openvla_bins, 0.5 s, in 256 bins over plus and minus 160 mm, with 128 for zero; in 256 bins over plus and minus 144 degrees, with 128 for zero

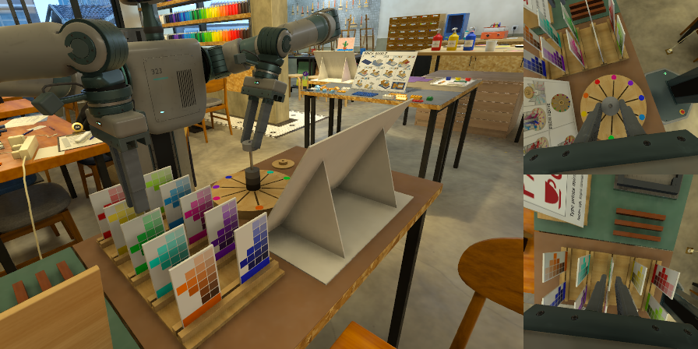R -225 50 541, 5 90 43, -71 -27 65, 21. L -29 -89 812, -24 95 20, -61 -30 73, 40. Base. Camera 431, -6 -90 -43

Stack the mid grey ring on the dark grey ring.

128 128 128 128 128 128 42 130 153 140 128 128 128 60 128 128 128
